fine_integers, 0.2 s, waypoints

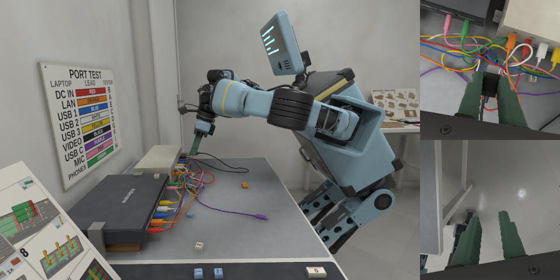R 511 -260 207, 3 2 -100, 35 -94 0, 23. L 593 226 148, 34 2 -94, 6 -100 0, 19. Base. Camera 513 1049 398, 2 -97 -25, -100 -2 -3
51138,-26033,20728,-30809,-5569,-528,2297,59254,22603,14770,-30853,-895,-5497,1899,0,0,0

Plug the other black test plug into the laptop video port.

51121,-26053,20730,-30816,-5571,-519,2297,59801,27615,14216,-30877,-658,-5484,0,10,-2,-1
